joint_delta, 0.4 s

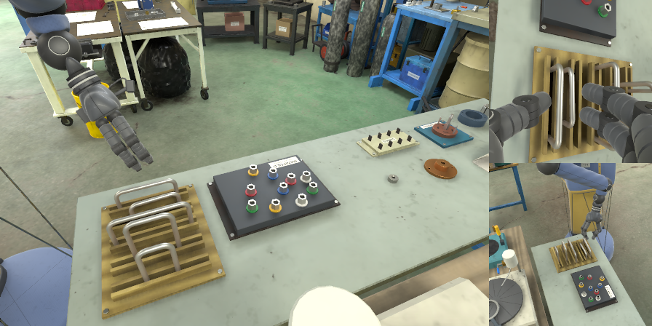R joints 114 14 -123 132 -84 -15 -77, 627 -125 149, 41 -33 -85, 11 -91 41, 34, tips 0 -34 177, 15 22 178, -15 22 178. Torso joints 624. Camera 759 -699 562, 15 76 -63, 98 -20 -1

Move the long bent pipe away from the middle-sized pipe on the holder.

R519405408461575559495489t500509500i500498500m500498500 T501
